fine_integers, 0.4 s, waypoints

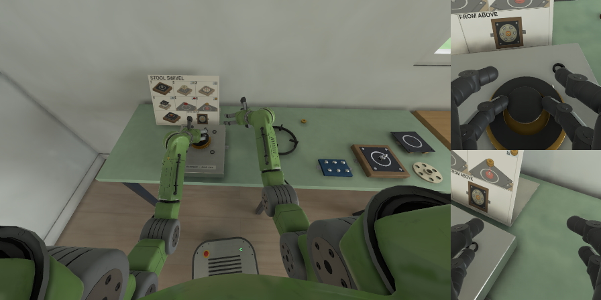R 729 -124 168, 76 30 -57, 37 -93 0, 85, tips 18 -51 147, 18 50 147, -18 67 146, -18 -67 146. L 668 81 130, 77 -24 -59, -30 -95 0, 57, tips 18 37 147, 18 -36 146, -18 -26 149, -18 25 149. Base. Camera 107 -8 723, 58 -6 -81, -10 -100 0
72866,-12352,16838,-25936,-4926,-13493,8485,1843,-5069,14682,1842,5017,14652,-1842,6747,14647,-1842,-6735,14634,66778,8141,12999,26583,-4048,13434,5748,1830,3714,14697,1842,-3634,14621,-1842,-2633,14884,-1842,2536,14897,0,0,0

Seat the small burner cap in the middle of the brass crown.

73039,-12904,16942,-26091,-4721,-13546,8462,1843,-5052,14695,1842,5047,14651,-1842,6739,14654,-1842,-6798,14581,66726,7700,12887,26555,-4055,13432,5733,1830,3661,14687,1842,-3667,14625,-1842,-1159,14511,-1842,1104,14526,-1,0,0
